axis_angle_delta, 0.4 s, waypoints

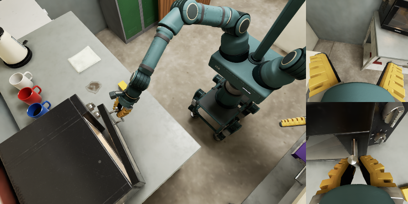R 813 -206 177, 69 -7 -72, -10 -100 0, 7. L 409 348 294, 82 0 -57, 0 -100 0, 87. Camera 869 169 950, -24 -36 -90, -77 64 -5

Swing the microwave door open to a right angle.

right position: -8.9 5.1 0.0; rotation: 0.01 0.00 -1.00 7.6; gripper: 0.1
left position: 0.0 0.1 0.0; gripper: 8.7
